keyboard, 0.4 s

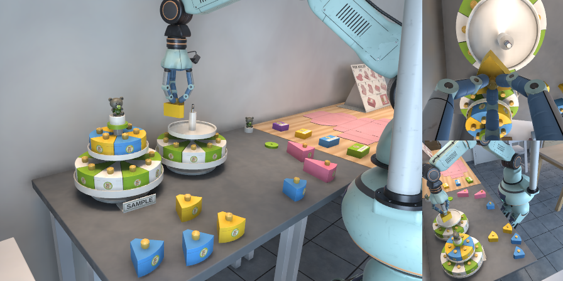R -97 221 976, 1 100 -1, 37 -1 -93, 12, tips 0 -15 145, 12 7 145, -11 6 145. Base. Camera 455, 2 34 94, 100 -5 0

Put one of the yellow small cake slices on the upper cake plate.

> d7 f16 w61 q11 x12
